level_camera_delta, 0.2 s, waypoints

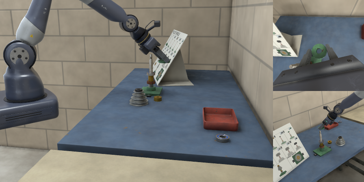R 119 206 1271, 68 70 20, 29 -1 -96, 50. Base. Camera 382, 0 27 96, 100 1 0

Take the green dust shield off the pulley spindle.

R528542497500502500490 B500500500
